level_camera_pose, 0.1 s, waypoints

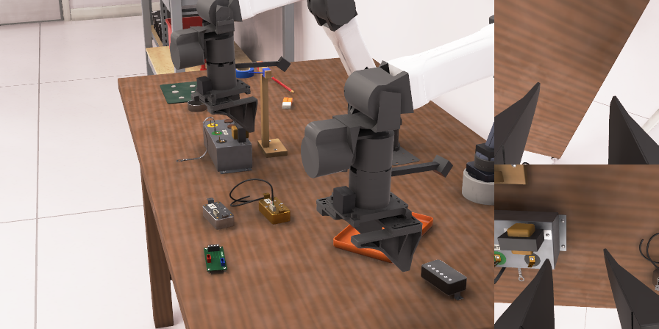R -22 586 1594, 3 100 4, 44 3 -90, 56. L 192 591 1049, -3 100 0, 38 1 -93, 75. Camera 706, -1 39 92, 100 3 0
R494646648503600504544503410056 L548648512497600500538501407075

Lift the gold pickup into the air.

R496647640502600502552501415056
